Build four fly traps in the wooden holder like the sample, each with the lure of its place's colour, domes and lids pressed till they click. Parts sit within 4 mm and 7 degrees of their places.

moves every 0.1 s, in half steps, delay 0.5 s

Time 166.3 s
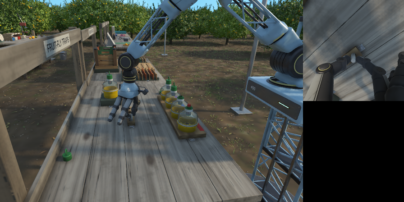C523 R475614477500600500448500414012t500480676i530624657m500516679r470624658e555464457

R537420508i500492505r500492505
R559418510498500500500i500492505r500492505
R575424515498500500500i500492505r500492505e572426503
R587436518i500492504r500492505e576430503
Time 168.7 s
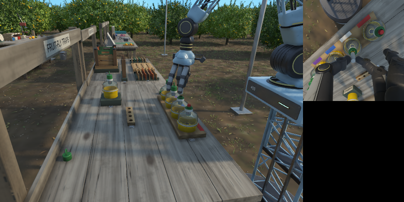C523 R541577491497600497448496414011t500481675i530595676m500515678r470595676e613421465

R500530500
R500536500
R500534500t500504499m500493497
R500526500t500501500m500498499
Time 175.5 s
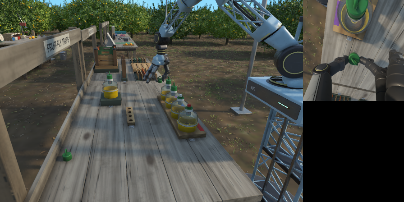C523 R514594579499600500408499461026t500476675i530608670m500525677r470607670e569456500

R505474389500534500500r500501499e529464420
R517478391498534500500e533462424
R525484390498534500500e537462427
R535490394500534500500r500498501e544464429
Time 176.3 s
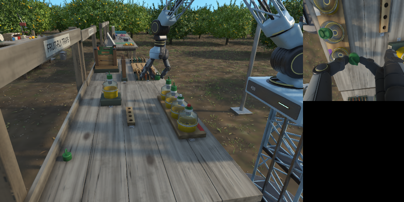C523 R512578535497600500400497507026t500476675i530601674m500525677r470602673e579439466

R571510413500530500500
R569516423500528500500
R562520438500522500500
R543522459500516500500
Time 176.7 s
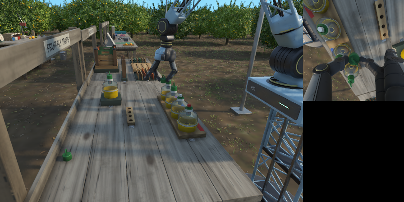C523 R521577513496600502405496531026t500476675i530601674m500525677r470601674e591431454

R526522474500510498500
R511514487
hold
hold
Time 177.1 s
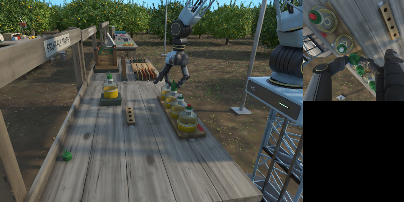C523 R536580496495600502414495551026t500476675i530601674m500525677r470600674e603426446

hold
R504502500499490512500
R506506502497484520500
R508510503499488516500
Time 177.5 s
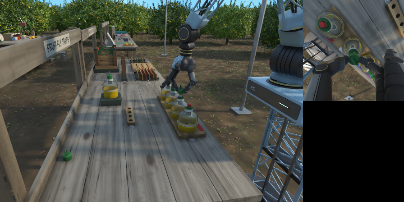C523 R541584491496600503418495557026t500476675i530601674m500525677r470600674e603426445

R502518502
R498522498
R500522500
R502522502
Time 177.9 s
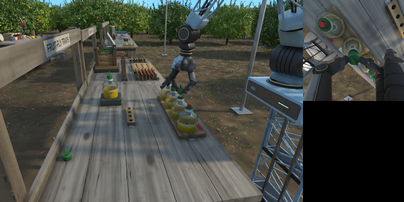C523 R541584491491600502415492553026t500476675i530601674m500525677r470600674e606424449

R500524500m500451472r500499500
R500522498
R500520498t500529487r500498500
R500520498r500497501
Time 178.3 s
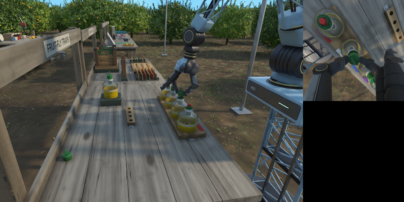C523 R541588492487599501414488550026t500476675i530601674m500525677r470600674e604425452

Rt500530487m500451474r500496502
hold
hold
R500506498t500516494i500503498m500473490r500500499
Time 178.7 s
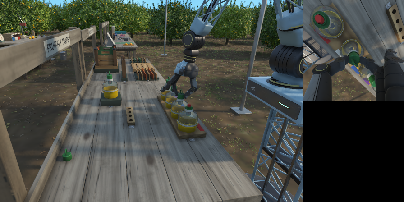C523 R542591492486599501414488550025t500477674i530601674m500525677r470599675e601426453

R500500498t500499500i500501500m500499500r500501499
R500500498m500499500r500502499
Rt500499500m500499500
Rm500499500
R500500500t500499500m500500499r500502499
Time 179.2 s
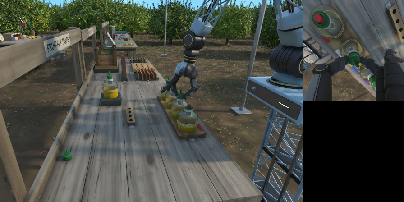C523 R542591492486599501414488550025t500477674i530601674m500525677r470595676e601426453

Rt500494500i500505497m500504499r500506497
Rt500489501i500513491m500507500r500516491
Rt500489501i500515489r500516490
Rt500493501i500510493m500503500r500516489
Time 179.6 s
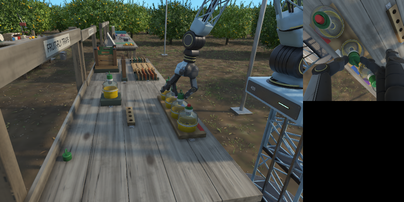C523 R542591492487599501414488550030t500475674i530602674m500528678r470597675e602426453

R500484500t500497501i500511491m500501500r500513490
R498462500i500509493r500510493
R492442493500502500500r500507495
R479434481500504500500e546482473
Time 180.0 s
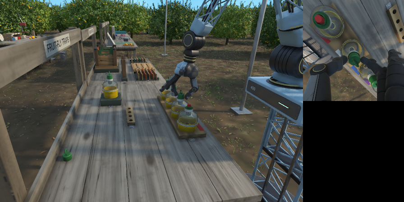C523 R542591492487599501414488550044t500467675i530612668m500533678r470610668e602426453

R455452461498510500500i500504496e520496461
R432480440498518498500
R417502429498522498500i500503497r500501499
R413510425498522498500i500505496
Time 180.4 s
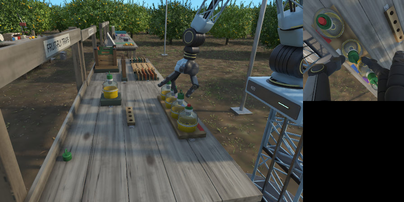C523 R541584491486599501415488550048t500463676i530621660m500534678r470624658e608423451

R417512427498522498500
R415514429498522498500i500503497r500502498
R413516431496522500500
R416516433496520502500
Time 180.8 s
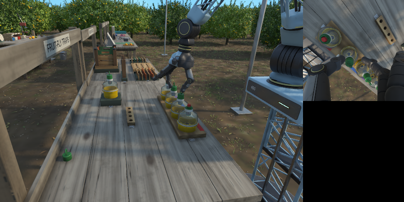C523 R529578480487599501421489560048t500463676i530621660m500534678r470623658e607425441

R416516435496520502500e452550445
R414518433496522500500
R412518433496522500500
R412518437498522500500
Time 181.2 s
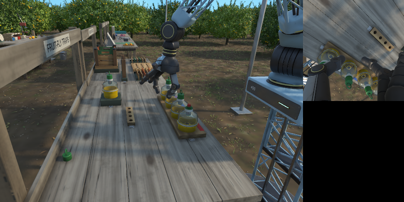C523 R511581465490599502431491572048t500463676i530625657m500534678r470623659e596434428

R412520439498520502500
R410522438496520502500
R410522440496522502500
R410522442496522502500e452572467
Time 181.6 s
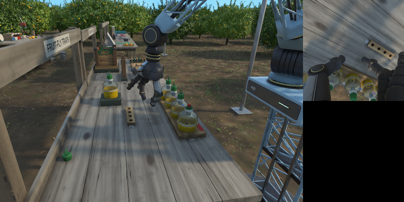C523 R493585451490600501443494582048t500463676i530625657m500534678r470623659e585445416

R410522442496520502500e452576469
R410524442496520502500e452576477
R408524446496522502500
R408526446496522502500
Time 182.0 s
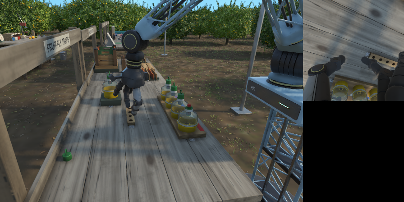C523 R475589438491600501457495590048t500463676i530625657m500534678r470623659e575459408

R406526448496522502500
R406528448496520502500
R409528450496520504500
R411530454496520504500
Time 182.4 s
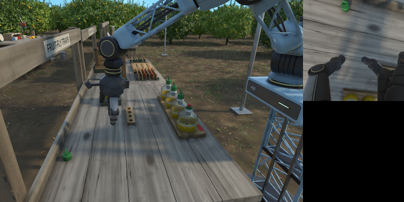C523 R456594425491600501471497596048t500463676i530625657m500534678r470623659e565476402

R419528459496518504500
R428528467496516502500
R440528472496512502500
R457528483498508502500
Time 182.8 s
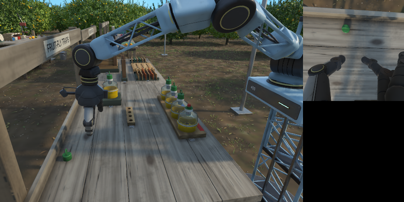C523 R437600414491600500486498599048t500463676i530625657m500534678r470623659e553495404

R473522490498506502500
hold
R496502500498500502500
hold
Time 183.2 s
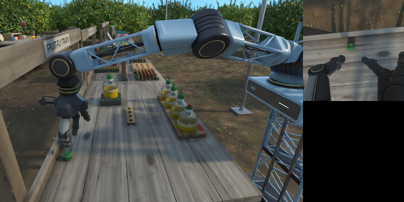C523 R423606405491600500498499600048t500463676i530625657m500534678r470623659e543516412

hold
hold
hold
R498498500
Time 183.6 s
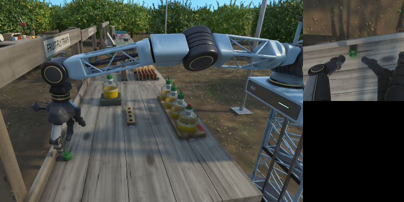C523 R419609404490599500500500600048t500463676i530625657m500534678r470623659e540522415

hold
R498498502
R500498502
hold
hold
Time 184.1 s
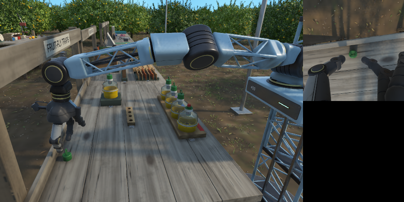C523 R419609404490599500500500600048t500463676i530625657m500534678r470623659e540522415

R502500500500508502500
R502502498500518504500
R504504496500524506500
R504508498500526506500
R504510500500526504500e514504471
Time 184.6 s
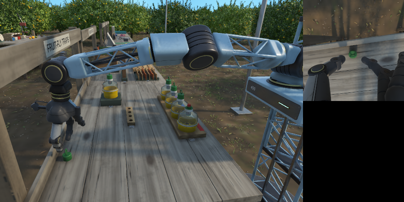C523 R419608404490599500500500600048t500463676i530625657m500534678r470623659e540522416

R504514498502526504500e512510473
R502526498502518504500
R500536500
R500544502
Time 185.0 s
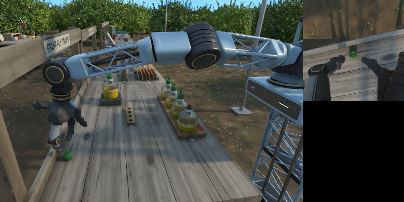C523 R419609404487599501513500599048t500463676i530625657m500534678r470623659e542520411

R500544500t500501500m500499500r500502498
R502536498t500504500m500496500
R500526500t500508500m500493500
R500512500t500511500m500490500
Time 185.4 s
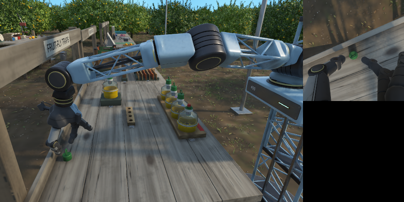C523 R420613403485599504528500596048t500463676i530625657m500534678r470623659e543522408

Rt500512500m500489500
R500498500t500506499i500498502m500491498r500502498
Rt500516494i500493506m500474490r500499501
Rt500527487m500457477r500496503
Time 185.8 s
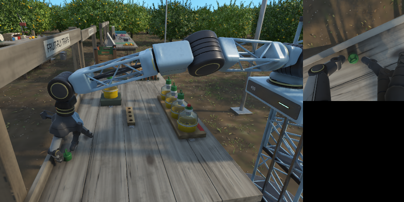C523 R420622403485599504528500596044t500465676i530625657m500532678r470622660e543527408

Rt500531485i500492506m500453473r500493506
Rt500532485i500492506m500451473r500492506
Ri500492506r500492506
R500492500i500492505r500492505
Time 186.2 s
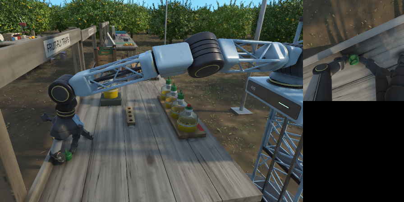C523 R420622403484599504528500596030t500473676i530624657m500526678r470621660e543527408

R502470502i500492505r500493505
R512452505i500492505r500494504
R535446514i500492505r500495503
R556454523i500492505r500499500
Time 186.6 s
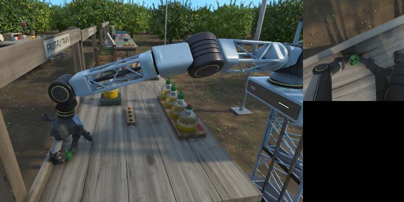C523 R420623403484599504528500596026t500475675i530614665m500525677r470614666e543527408

R572456529502502498500i500493503r500499500e551410449
R582458535i500496502r500498501e557412450
R591458538504504498500i500497501r500495502
R599460542i500497501r500495502
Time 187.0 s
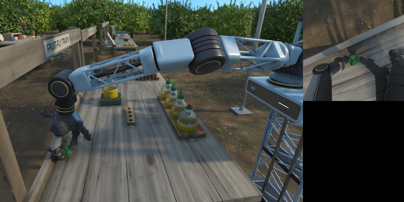C523 R421616404484599504528501596026t500475675i530605671m500525677r470606672e546518405

R603460544
R603462546504502498500r500495502
R603464546e563424482
R603466544504502496500
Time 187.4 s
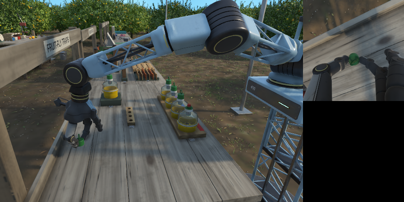C523 R436607411484599504529500596026t500475675i530597675m500525677r470603673e557498395

R603466544504504496500
R603466544
R603466546
R603468546504502498500
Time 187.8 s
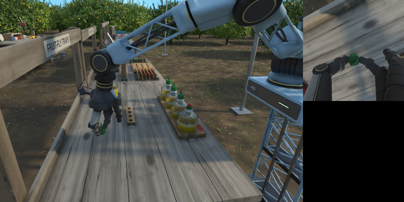C523 R457599420484599506530499595026t500475675i530594676m500525677r470597675e571479391

R603470546504504498500e564442504
R603472544e565444508
R603472546e563444514
R603474548504502498500e563444520
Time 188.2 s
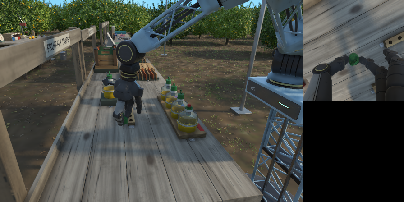C523 R479592429485599507532498595026t500475675i530594676m500525677r470595676e584463392

R605476545504504496500e566448522
R605478543e566450524
R605480545502502498500
R605482547504502498500
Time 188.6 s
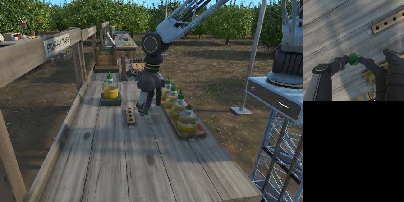C523 R500586438485599509533497594026t500475675i530594676m500525677r470595676e598449395

R599490544504504498500
R589498538
R568508532502502498500
R546516523
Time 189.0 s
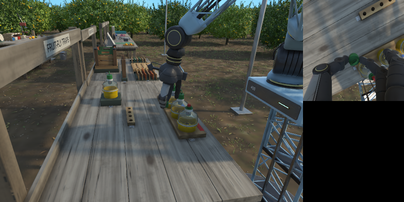C523 R522582448486599510535495594026t500475675i530594676m500525677r470595676e612437402

R523518511
R508510503
hold
hold
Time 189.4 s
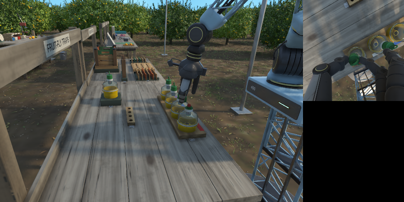C523 R542580456487598511536494593026t500475675i530594676m500525677r470595676e623430409

hold
R498512500498508500500
R500524502496512502500
R500528502496510502500
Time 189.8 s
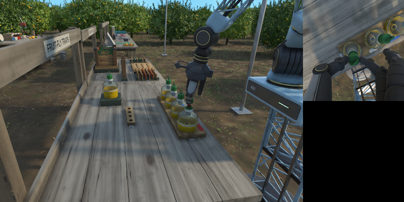C523 R547583459487598512536493593026t500475675i530594676m500525677r470595676e622429410

R500522502
R502522500
R500524500
R500522500
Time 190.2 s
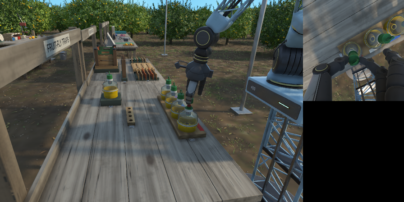C523 R547585459488599512540494592026t500475675i530594676m500525677r470595676e619430410

R502522500
hold
R500520502
R500518502
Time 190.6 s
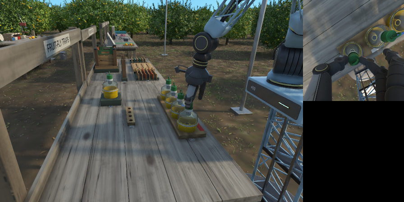C523 R547590459487599511542495591026t500475675i530594676m500525677r470595676e615431411

hold
R500516502t500523491m500461482
R500506502t500508498m500485496
R500498502t500499500m500499500
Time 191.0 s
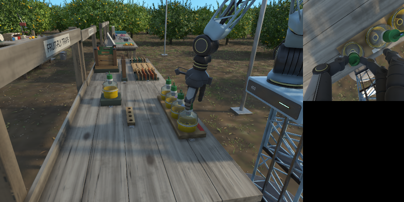C523 R547591458487599511542496591026t500477674i530594676m500525677r470595676e614431412

R500496502m500499500
Rm500500499
Rt500500499m500500499
Rt500498500m500502500
Rt500492500i500510495m500506500r500510495
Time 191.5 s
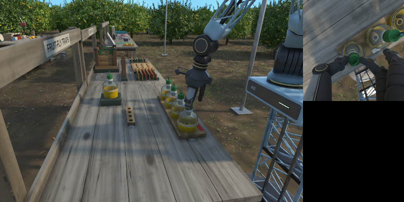C523 R547591459487599511542496591028t500476674i530594676m500526678r470595676e615431411

Rt500489501i500519489m500507500r500519489
Rt500492501i500520489m500505500r500520488
Rt500496501i500519487m500501500r500518488
R500488500i500512491r500511492
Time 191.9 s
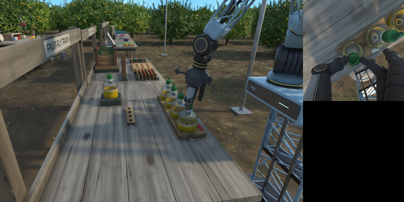C523 R547590459487599511542496591032t500473674i530594676m500529678r470595676e615431411

R500468500t500499501i500509493r500508493
R500446500r500505496
R500428500e568470522
R498420500t500496500i500501499m500504500e572466533
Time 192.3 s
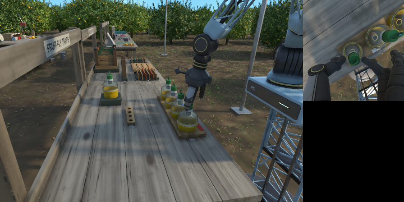C523 R547590459487599511542496591047t500465675i530615665m500535678r470616664e615431411

R500422502t500493500m500508500e568474526
R500438500t500489500m500511500e555484511
R500456498t500488500m500512500e536492504
R498474500t500489500m500510500e520496501
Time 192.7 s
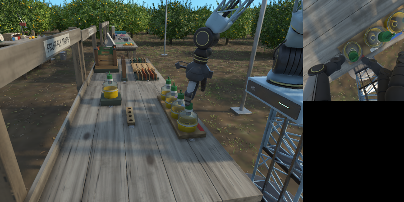C523 R547580459487599511542496591047t500464676i530624657m500534678r470625657e625427413

Re508500499
R500498500
hold
hold
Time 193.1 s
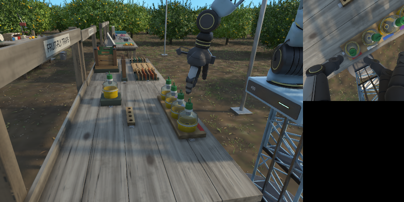C523 R547567459487599510542496591066t500455676i530625657m500544678r470625657e636423417

hold
hold
R500502500
hold
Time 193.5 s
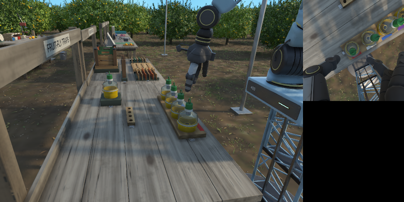C523 R547565459487599511542496591079t500448676i530625657m500550678r470625657e638423417

hold
hold
hold
hold
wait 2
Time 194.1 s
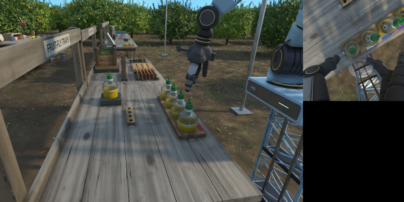C523 R547566459487599511542496591079t500448676i530625657m500550678r470625657e637423417

hold
hold
hold
hold
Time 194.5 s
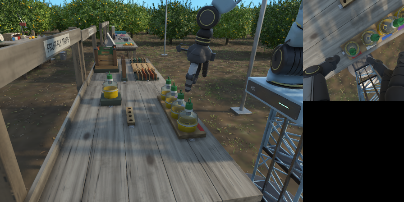C523 R547565459487599511542496591079t500448676i530625657m500550678r470625657e637423417

hold
hold
hold
hold
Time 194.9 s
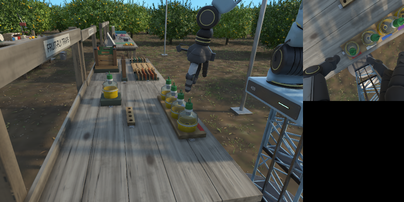C523 R547565459487599511542496591079t500448676i530625657m500550678r470625657e637423417

done
